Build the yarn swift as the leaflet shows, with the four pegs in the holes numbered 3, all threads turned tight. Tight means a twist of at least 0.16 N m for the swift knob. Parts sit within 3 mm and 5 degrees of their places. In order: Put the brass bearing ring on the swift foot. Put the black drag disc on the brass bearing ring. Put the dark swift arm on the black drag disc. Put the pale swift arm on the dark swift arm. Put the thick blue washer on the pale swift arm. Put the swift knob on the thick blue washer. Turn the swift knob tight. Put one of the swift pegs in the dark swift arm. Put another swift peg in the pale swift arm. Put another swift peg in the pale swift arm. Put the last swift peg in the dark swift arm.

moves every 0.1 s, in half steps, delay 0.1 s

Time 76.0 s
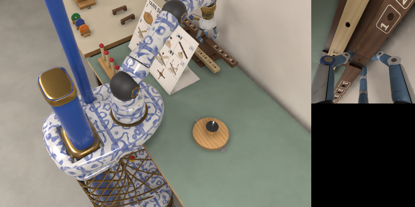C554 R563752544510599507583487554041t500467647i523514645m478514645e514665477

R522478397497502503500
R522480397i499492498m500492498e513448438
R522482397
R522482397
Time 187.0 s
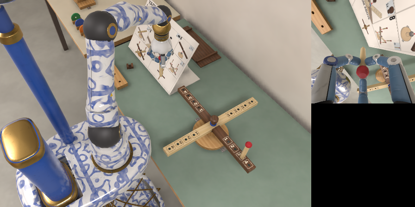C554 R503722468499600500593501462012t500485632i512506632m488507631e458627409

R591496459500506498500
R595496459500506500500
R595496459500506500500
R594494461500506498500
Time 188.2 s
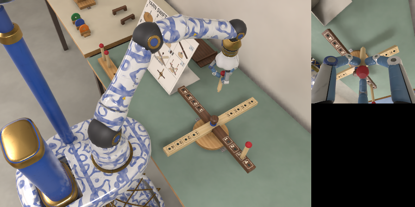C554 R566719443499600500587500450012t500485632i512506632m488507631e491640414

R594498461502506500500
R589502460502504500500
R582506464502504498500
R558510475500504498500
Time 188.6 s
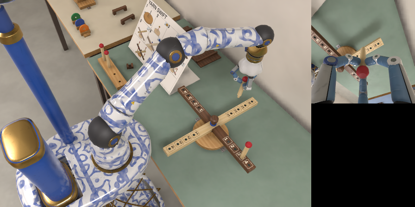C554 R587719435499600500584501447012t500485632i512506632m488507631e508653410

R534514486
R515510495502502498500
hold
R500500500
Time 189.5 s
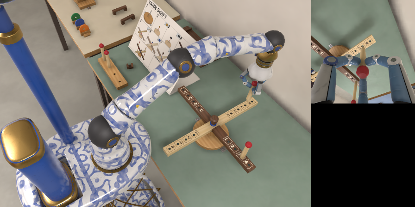C554 R594721432500600500583500445012t500485632i512506632m488507631e517661407

R497512497
R495526495498500502500t500504498i494496496m506496496
R497528497
R500524498
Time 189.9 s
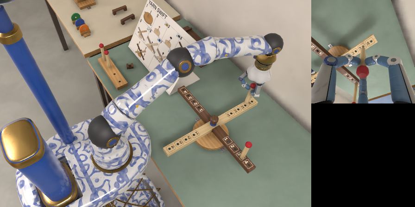C554 R593725431499600500583501445012t500485632i512506632m488506631e516661408

R498520498
R498516498
R500514500
R500514500
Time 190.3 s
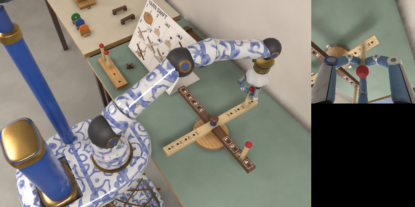C554 R593729431499600500583501445012t500485632i512506632m488506631e516661408

R500514500e500508508
R500512500
R500508500
hold
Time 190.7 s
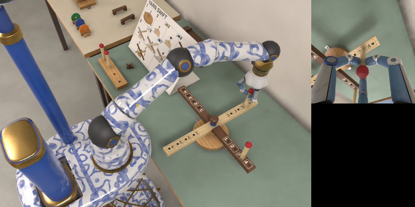C554 R593732431499600500583501445012t500485632i512506632m488506631e516663409

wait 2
Rt500503498i496497497m504497497
Rt500501499i498499499m502499499
Rt500499500i501500500m499500500
Rt500499500i501501500m499501500
Rt500498500i502501500m498501500
Rt500498500i502501500m498501500
Rt500494500i506503500m495503500
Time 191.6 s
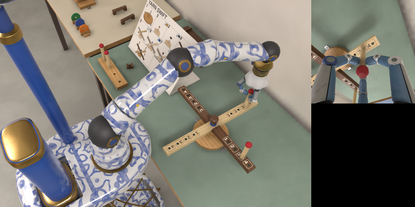C554 R593733431499600500583501445015t500483632i513507632m487507632e516663409

Rt500492500i508505500m492505500
hold
Rm495503501
Ri502502501
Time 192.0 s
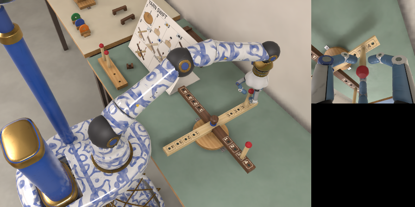C554 R593733431499600500583501445030t500476632i520511632m480511632e516663409

hold
hold
hold
R500486500
R500470500
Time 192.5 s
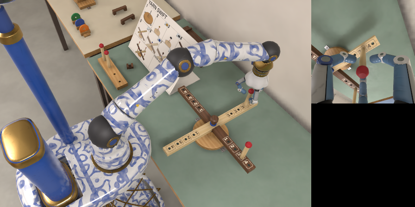C554 R593732431499600500583501445035t500475632i522513633m478512633e516663409

R500456500
R497450503t500498500i502501500m498501500
R478444513500498500500
R456446522500496500500
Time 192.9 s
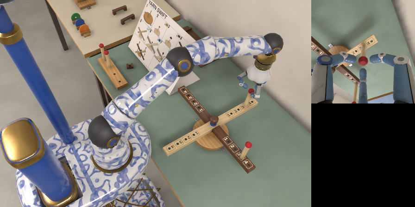C554 R592722431499600500583500445036t500474632i522513633m478513633e516661408

R430464534500494500500
R413488544500494500500
R408500547498494502500
R407502545498494502500
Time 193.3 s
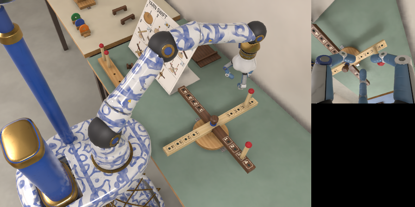C554 R576717439500600500586500449039t500473632i524514633m477513633e503648412

R409504544
R407506545500496500500
R407508545500494500500e435470510
R407506545498494502500
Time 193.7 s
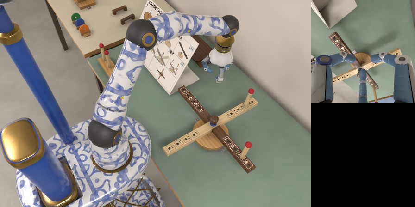C554 R553718450500600500588500452039t500473632i524514633m477513633e483636414

R408506547498494502500
R410508546500494500500
R409508544500494500500
R409506544500494502500
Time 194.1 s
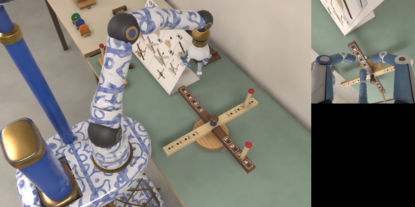C554 R535720458500600500590500456039t500473632i524514633m477513633e474633414

R408506547500494502500
R407506545500494500500
R409506544500494500500
R409508544498496502500
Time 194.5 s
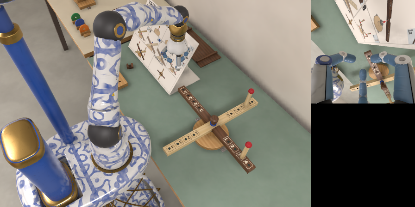C554 R514721468500600500592500460039t500473632i524514633m477513633e464630413

R410508546500494502500
R410508546500494500500
R409508544500494500500
R407508545500494502500
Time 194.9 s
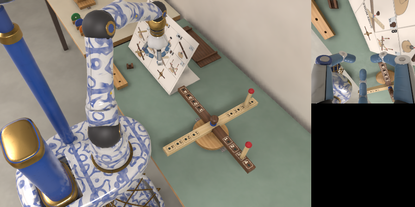C554 R493723478500600499593500464039t500473632i524514633m477513633e456629414

R407508545500494502500e462510514
R407508545500494500500
R410508546500494500500
R410508546502494502500
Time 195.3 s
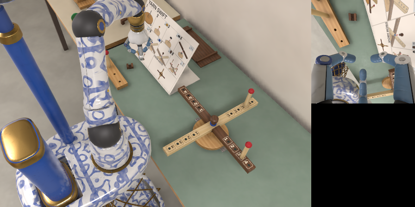C554 R473725487500600499595499468039t500473632i524514633m477513633e448632417

R410508546502496502500
R409508544500496500500
R409508544500494500500
R409510544502494502500
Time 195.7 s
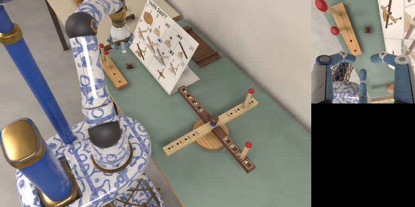C554 R452727497500600499596499472039t500473632i524514633m476513633e440636422

R413514544502494502500
R425516539502494500500
R446518526
R469518515500498502500
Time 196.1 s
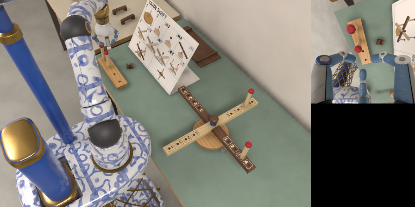C554 R434730505501600500597499476039t500473632i524514633m476513633e433644427

R487510507
R497504503
hold
hold
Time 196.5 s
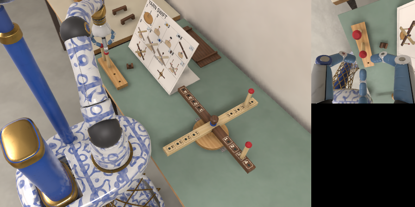C554 R431732507500600500597500477039t500473632i524514633m476513633e432647429

hold
R500518500t500501500i499499500m501500500
R500540498
R498558498
R500566498
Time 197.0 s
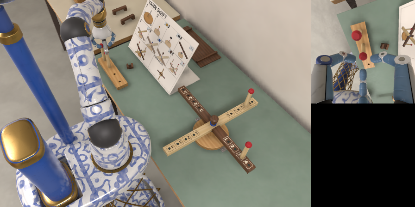C554 R431738507500600500597500477037t500473632i523513633m477513633e431649431

R500554498e488520513
R500536500
R500516500
hold
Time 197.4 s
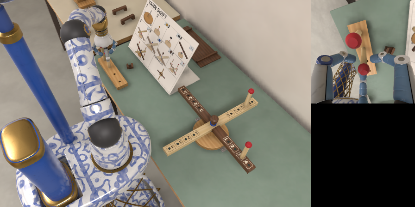C554 R430748507500600500597500477037t500474632i523513633m477513633e429652433

hold
Rt500502500i497499500m502498500
Rt500504500i495498500m504497500
Rt500504500
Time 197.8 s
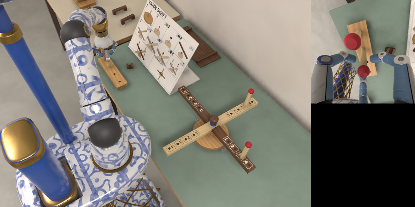C554 R431749507500600500597500477035t500474632i522512633m478513633e429652433

Rt500504500i495497500m504498500
Rt500503500i496497500m504498500
Rt500503500i496497500m504498500
Rt500503500i495497500m504498500
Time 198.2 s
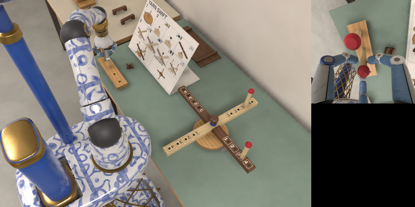C554 R431749507500600500597500477024t500479632i516509633m483510633e429652433

Rt500504500i495497500m504498500
Rt500504500i495497500m504498500
Rt500504500i495497500m504497500
Rt500504500i495497500m505497500
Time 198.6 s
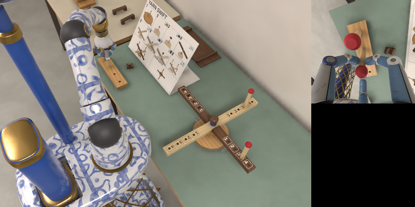C554 R431749507500600500597500477014t500483633i511506633m487508633e429652433

Rt500501499i497499498m502499498
Rt500502497i495497495m505497495
Rt500504496i493496493m507496493
Rm507496495
hold
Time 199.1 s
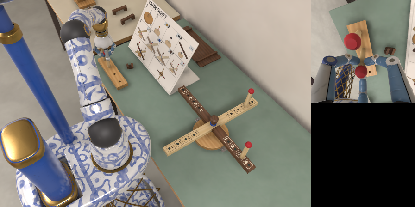C554 R431749507500600500597500477012t500484632i510505632m488507632e429652433

hold
R500486500
R500470498
R503458495
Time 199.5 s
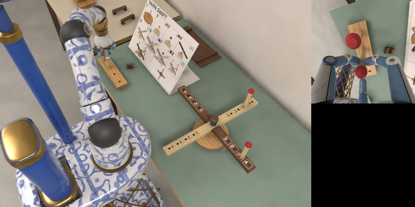C554 R431747507500600500597500477012t500484632i510505632m488507632e429652433

R512452489500502500500
R533456464500504500500
R553462441500506500500
R564470427500506500500
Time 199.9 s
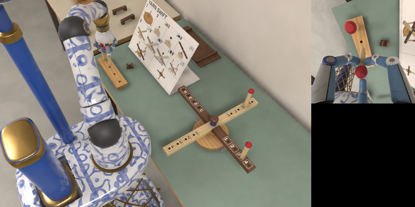C554 R436737501500600500597501474011t500484631i510505632m488507632e431645428

R567478424498506498500
R569482423498508498500
R571484423498508498500
R571486421498506500500
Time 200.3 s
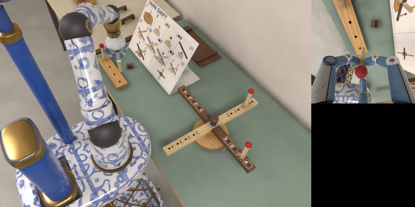C554 R451733485500600501595500469011t500484631i510505632m488507632e438633416

R571486421498506500500
R571486421498506498500
R569486421498506498500
R569486423498506498500
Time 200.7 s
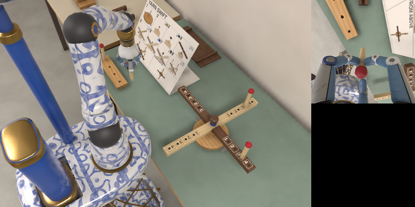C554 R467730468500600500594501465011t500484631i510505632m488507632e445624404

R571486423498508498500
R571486421498508500500
R569486421500506500500
R569486421500506498500
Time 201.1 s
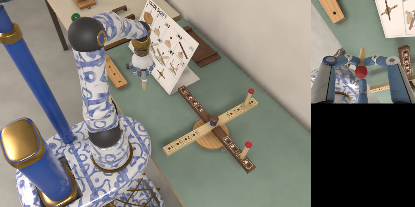C554 R483727451499600501592501460011t500484631i510505632m488507632e452619393

R566486420498506498500
R562486417498506498500
R559486413498508498500
R554486410498508500500
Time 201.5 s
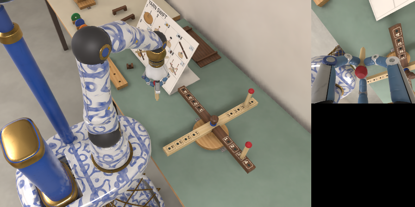C554 R497724433500600501589501455011t500484631i510505632m488507632e458617380

R547486408498506500500
R543486405498506498500e510502422
R538486404498506498500e509506418
R534486402498506498500
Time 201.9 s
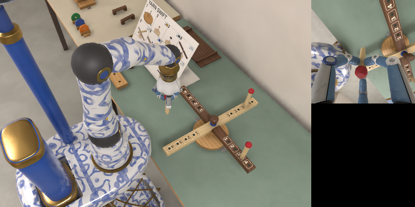C554 R509721410499600501587501450011t500484631i510505632m488507632e461617360

R530488401498508498500
R528492404498508498500
R526498412
R519504436496504501500e494506475
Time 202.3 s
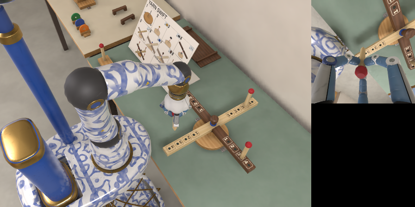C554 R516720390500600501584501446011t500484631i510505632m488507632e458619345

R512510463
R506508482498502498500
hold
hold
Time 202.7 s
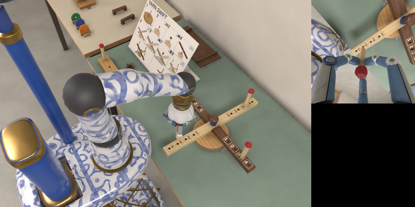C554 R517721384500600500583500445011t500484631i510505632m488507632e458620344

R502500500
hold
hold
hold
R503514495500500502500
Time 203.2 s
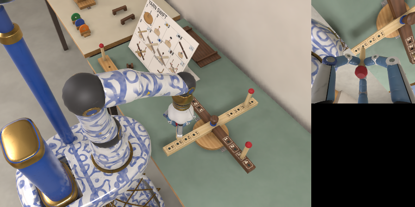C554 R517721384500600500583500445011t500484631i510505632m488507632e458620344

R505528493499500504500
R505530495499500504500
R503526497501500504500
R502520498
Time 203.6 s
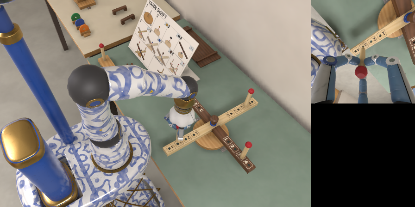C554 R518726383497600499583502445011t500484631i510505632m488507632e461618350

R500516500
R500516500
R500516500e507498515
R502514500
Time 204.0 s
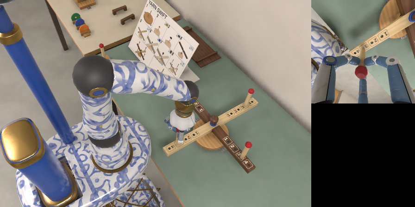C554 R518730383496600500583503445011t500484631i510505632m488507632e463617356

R502512500
R500508500500500498500
hold
hold
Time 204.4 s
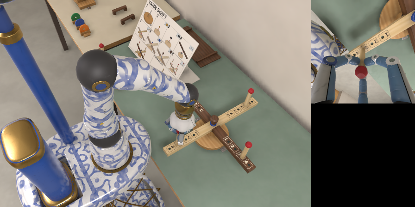C554 R518733383496600500583503445011t500484631i510505632m488507632e464617359

hold
Rt500503499i495497497m504497498
Rt500501500i498499499m502499499
Rt500499500i501500500m499500500
Rt500499500i501501500m499501500
Rt500498499i502501499m498501499
Rt500497499i502501499
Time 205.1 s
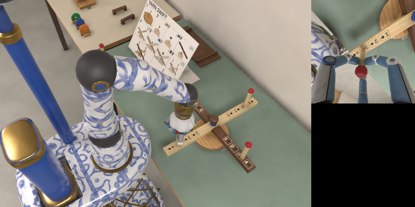C554 R518733383497600500583503445015t500482632i511506633m486507632e464617359

Rt500494501i506504500m495503500
Rt500492501i510506501m492505501
Rt500495501
Ri506504500
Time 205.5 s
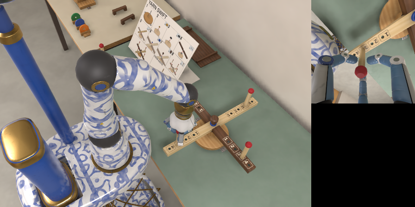C554 R518733383497600500583503445028t500476632i518510633m481511632e464617359

hold
hold
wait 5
R500502500
hold
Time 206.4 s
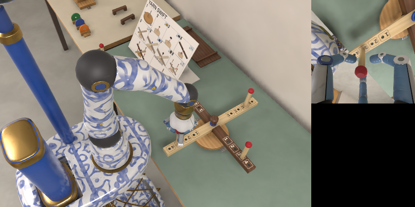C554 R518733383497600500583503445035t500475632i522513632m478513633e464617359

hold
hold
R500486500
R498470500
R498456498500500502500
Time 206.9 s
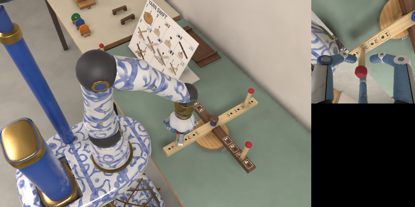C554 R518732383497600500583502445035t500475632i522513632m478513633e463617358

R499448504t500498500i502501500m499501500
R493446526
R484448551
R476468577500500500500
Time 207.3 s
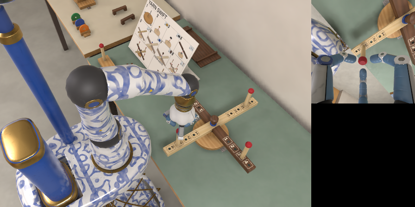C554 R517721385497600500583503445037t500473632i523513632m477513633e459618348

R472490594e511492541
R470502599e514490556
R468506599e508492566
R466508598e503494571
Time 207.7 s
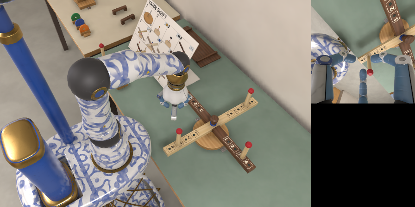C554 R510717407497600499583502445038t500473632i524514633m477513633e460617359

R462510598502500500500
R458510597
R453510592
R450508591502500500500
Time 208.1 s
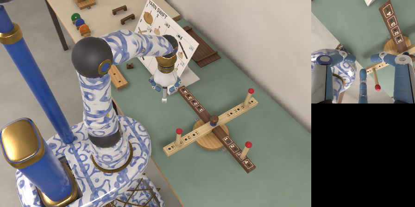C554 R503719425498600499583501445038t500473632i524514633m477513633e459616371

R446508590
R441510587
R438510583
R434510582
